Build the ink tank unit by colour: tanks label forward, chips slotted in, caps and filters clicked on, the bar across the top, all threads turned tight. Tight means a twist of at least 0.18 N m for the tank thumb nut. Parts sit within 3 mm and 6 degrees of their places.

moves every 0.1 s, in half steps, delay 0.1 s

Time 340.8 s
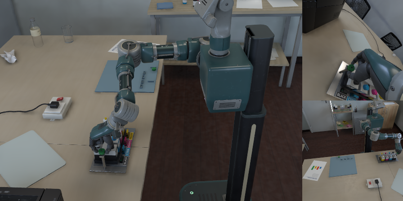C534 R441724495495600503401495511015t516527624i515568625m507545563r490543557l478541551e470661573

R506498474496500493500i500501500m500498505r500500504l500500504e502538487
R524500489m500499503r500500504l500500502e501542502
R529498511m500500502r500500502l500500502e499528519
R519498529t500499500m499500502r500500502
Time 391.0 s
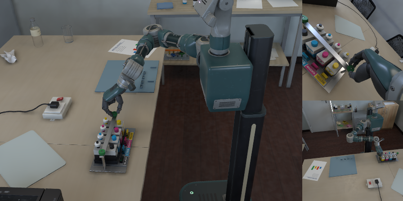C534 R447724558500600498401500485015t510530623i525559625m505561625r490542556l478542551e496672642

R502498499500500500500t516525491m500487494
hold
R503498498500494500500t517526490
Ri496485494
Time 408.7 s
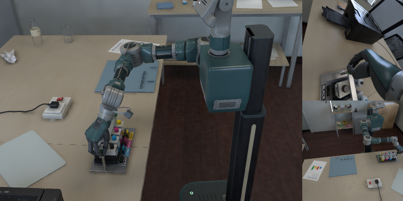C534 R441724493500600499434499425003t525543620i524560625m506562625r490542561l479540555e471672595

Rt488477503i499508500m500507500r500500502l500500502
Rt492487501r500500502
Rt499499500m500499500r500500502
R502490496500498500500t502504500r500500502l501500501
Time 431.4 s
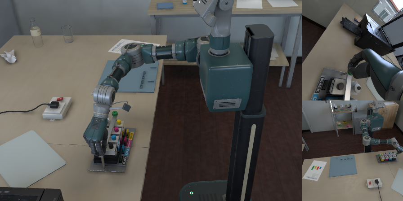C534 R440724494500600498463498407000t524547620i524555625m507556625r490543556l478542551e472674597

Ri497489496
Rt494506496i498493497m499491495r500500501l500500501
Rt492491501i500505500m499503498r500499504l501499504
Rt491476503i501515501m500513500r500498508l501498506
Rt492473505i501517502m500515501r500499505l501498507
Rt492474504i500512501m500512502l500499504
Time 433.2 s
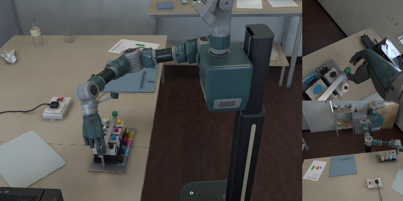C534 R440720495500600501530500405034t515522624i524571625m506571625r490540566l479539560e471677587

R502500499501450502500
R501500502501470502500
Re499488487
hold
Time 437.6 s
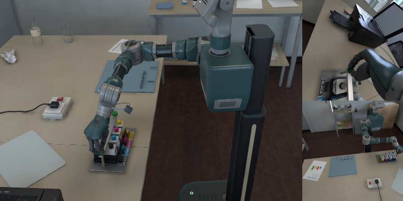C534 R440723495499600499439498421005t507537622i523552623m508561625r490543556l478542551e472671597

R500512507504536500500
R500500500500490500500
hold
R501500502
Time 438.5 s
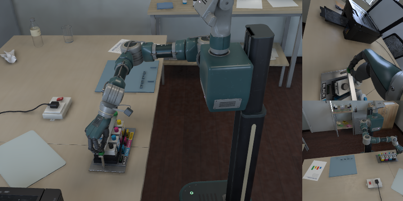C534 R440722495499600498432498427002t508537622i521546621m508561626r490543556l478542551e472671596

Rt507486502i502522504m499509499r500498509l501497506
Rt506484502i501517502m499510500l501498506
Rt501490501
Rm500502501r500500502
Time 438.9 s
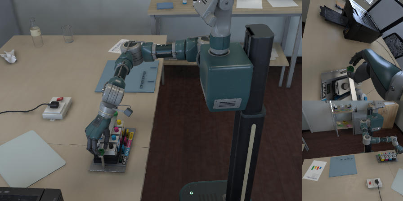C534 R440723495500600499432499427028t515525624i524569625m506569625r490541564l479539557e472671596

Rl500500501
R501496497500496500500
R501486497500486500500
R502480499501468502500i500499500
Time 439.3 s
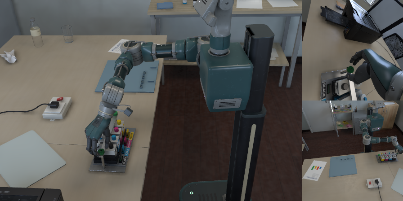C534 R440722495500600499433499425035t515522624i523572625m506571626r490541566l479538559e472671596

R503486501501444502500
R501496502503428501500
R498500501500420500500
R499500498501418502500
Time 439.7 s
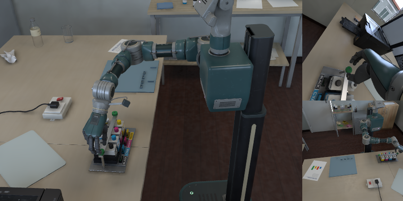C534 R440720496500600500470500405034t515522624i523571625m506571626r490541566l479538559e472671598

R502500499501416502500
R502498499501414502500
R502500499501418502500
R503500501501424502500e497498430
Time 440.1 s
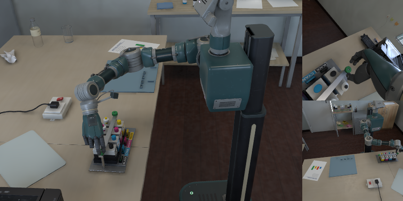C534 R440720496500600500536500407034t515522624i523571625m506571626r490541566l479539559e471677586

R503500501501440502500
R500498500499458503500
R502500499501478502500
hold
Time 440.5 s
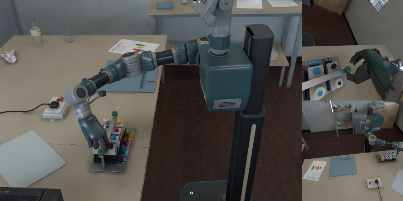C534 R440720496499600500564500423034t515522624i523571625m506571626r490541566l479539559e471676578

hold
hold
R503504501
R503510501
R503516501
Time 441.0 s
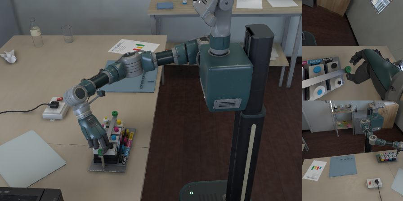C534 R440720496499600500565501424034t515522624i523571625m506571626r490541566l479539559e471676577

R502516499t500502500i500499500m500496499
R502514499t500504500i500496500m500494499
R502510499m500495500
R502506499t500503500i500496500m500496500
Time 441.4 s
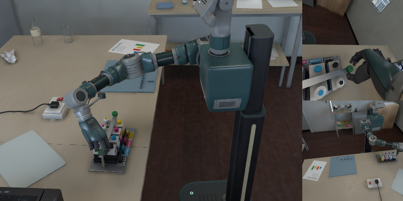C534 R440723496499600500565501424030t515523624i523570625m506568625r490541566l479539559e471677577

Rt500503500i500496500m500496500
Rt499503500m500495500
Rt499503500i500496500m500495500
Rt500499500i500496500m500501500
R502500499500502500500i500496500
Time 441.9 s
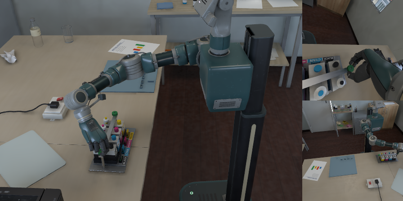C534 R440724496499600500565501424021t515527624i524562625m506563626r490541566l479539559e471678576

R502500499500510500500t500499500i500498500
R503500501500518500500t500510498i499497499m500494498r500500499l500501499
R503500501500530500500t501517496i499494498m500490497r500500497l501500497
R502498499500542500500t501513497i499496498m500493498l501501497e501496546
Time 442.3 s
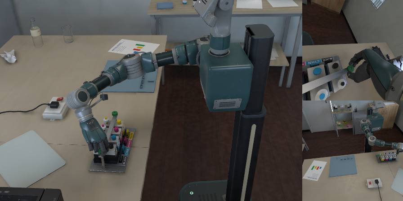C534 R440724496499600501554501416018t515529624i523561625m506562625r490541565l479539558e471679581

R502498499498556501500t502513496i499494498m499492497r500500497
R502498499498564501500t504516496i499494498m499490496r500500497l501501498
R502498499500568500500t505519495i499493498m499488495l500500498
R502498499500568500500t507520493i498492497m500487494r500500497l500500498
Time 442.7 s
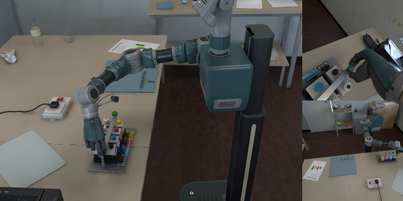C534 R440724496499600501520501402016t511530623i524560625m506563626r490541561l479540555e471678589

R501498497497570499500t510522492i498491496m499485493l500500498
R502500499500498500500t513523492i497491497m499484493r500501497l500501498
Rt515523492i497490496l500501498
Ri497488496r500501498
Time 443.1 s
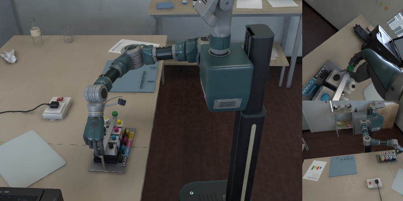C534 R440724496499600501502501400015t510531623i524561625m506561625r490541558l479541552e472676594

hold
Rm500487493r499501498l500501499
hold
R506500499500510500500t513523491i498487495m499486493
R506500499500526500500
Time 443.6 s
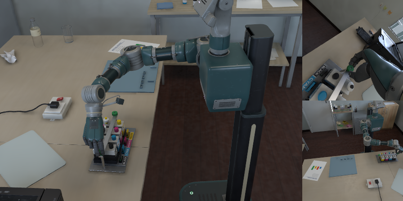C534 R440724496498600501500501400015t511531623i524561625m506562625r490542556l478542551e472676594

R506500499499534498500
R506502499499538498500t514524491r500501500
R505502497500538500500
R506508499502538499500t504517494i498492497m500488495
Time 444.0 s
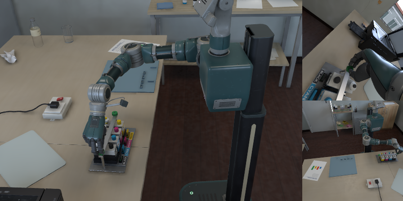C534 R440723496498600500478500402008t513536622i523557623m505561625r490543556l478542551e472674597

R504510500501528497500t504518494i498493498
Rt506519493i498493498m500487495e499496498
hold
R503510501502502499500
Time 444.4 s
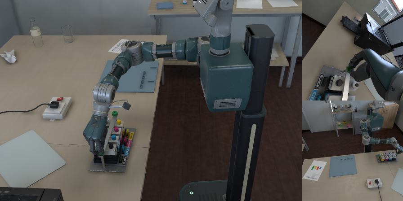C534 R440723496498600500463499407007t511536622i523556624m505561625r490543556l478542551e472672598

hold
hold
R504504500t507520492i499493497
R506500499502500499500t506515495i499496498m500490496r500499501l500500501
Rt505502499i500505500m501500498r500500503l501498503
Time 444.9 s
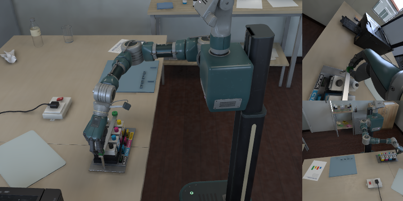C534 R440723496498600500463499407007t511536622i523556624m505561625r490543556l478542551e472671598

Rt504490502i501513502m501509500r500498505l501497505
R505500497t504486502i501515502m501511500r500498508l500499504
R505498497500498500500t503484502m501510501l500499503
R501488497500488500500t501492501m500504501r500499505
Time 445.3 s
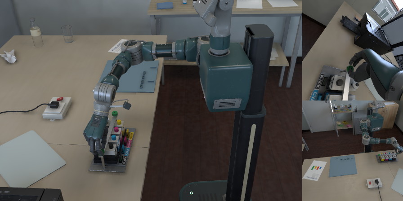C534 R440723496498600500463500407023t514529624i524567625m506568625r490541562l478539555e472671598

R500478500500476500500t500498500r500500502l501500502
R500482500502452499500l501500502
R502494499502430499500m500499500
R501500497502418499500t500501500l500500502
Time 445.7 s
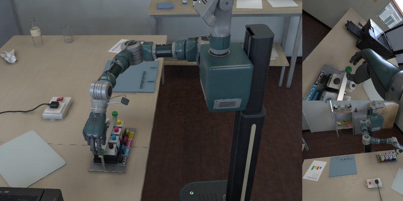C534 R440720496499600500481500402035t515521624i524572625m506572626r490540566l479539558e472671597

R502500499500416500500
R502500499501420502500
R502500499501428502500
R502498499501444502500
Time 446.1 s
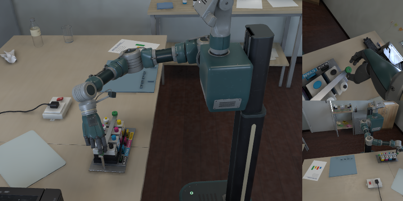C534 R440720496500600500545501411034t515522624i524572625m506571626r490540566l478539560e471676582

R502500499500460500500e500486456
R500500500501480502500
R501498502501494502500
R503498501
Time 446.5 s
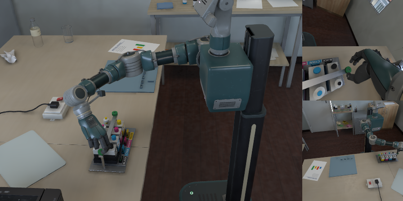C534 R440720496500600500565500424034t515522624i524572625m506571626r490540566l478539560e471674577

hold
R501502497
R501506497
R501510497
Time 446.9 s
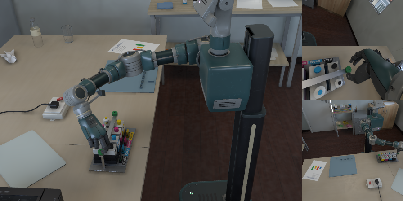C534 R440720496499600500565501424034t515522624i524572625m506571626r490540566l478539560e471674577

R500514500
R502518499t500502500i500497500m500497500
R502516499t500504500i500495500m500495500
R502510499i500495500m500495500
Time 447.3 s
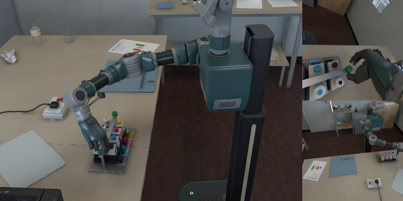C534 R440723496499600500565501424033t515523624i524571625m506571625r490540566l478539560e471676576

R503504501t500504500i500494500m500494500
Rt500503500i500494500m500495500
Rt500504500i500494500m500494500
Rt500498500i500494500m500497500
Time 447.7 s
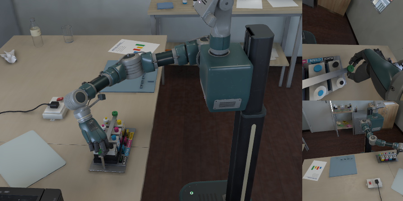C534 R440724496499600500565501424022t515527624i524564626m506564626r490540566l478539560e471677576

Rt500501500i499499500m500498499
R502500499t501512497i499495498m500495497r500500498l501500499
R500500500500508500500t502523493i498491496m500491495r500500497l501500497
R502500499500518500500t502528490i498487495m499487494r500500497
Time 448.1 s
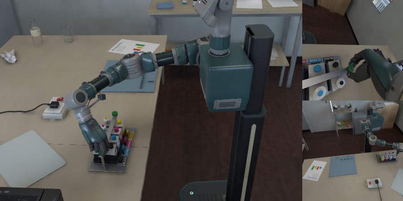C534 R440724496499600500563501423017t516528624i524560625m506562625r490540565l479539558e471677577

R502498499500532500500t501523492i498489496m499489495r500500497l501500497
R502498499500544500500t501517495i498492497m499491496r500500497l501500497
R501498497500556500500t503518494i498492497m500490496r500500497
R501498497500564500500t505521493i498491497m500488495r500500497l500500498
